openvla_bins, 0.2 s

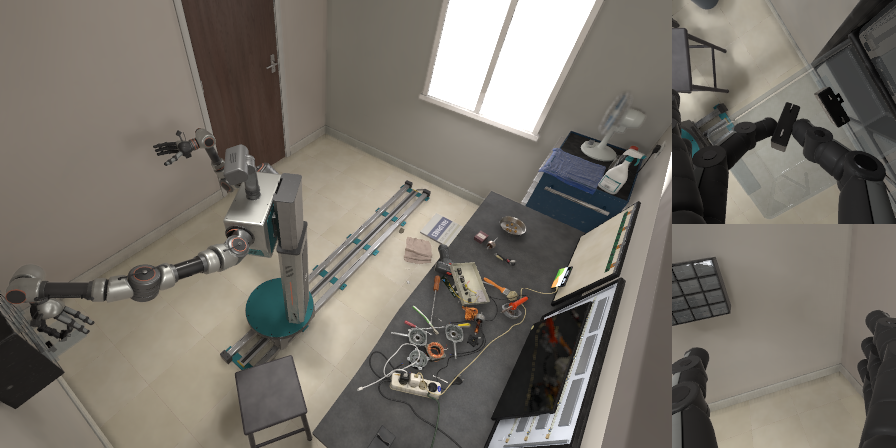R -867 -338 1806, -81 45 -38, -59 -56 58, 126, tips 0 -75 145, 23 74 147, 0 74 147, -23 74 147. L -959 381 1262, 11 88 46, -97 20 -15, 11, tips 0 15 145, 23 -88 141, 0 -13 147, -23 -88 141. Base. Camera 1539, 4 -70 -72

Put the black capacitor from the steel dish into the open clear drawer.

128 128 128 128 128 128 255 128 128 128 128 128 128 128 128 128 128 128 128 128 132 131 128 128 128 0 128 128 128 128 128 128 128 128 128 128 128 128 128 128 128
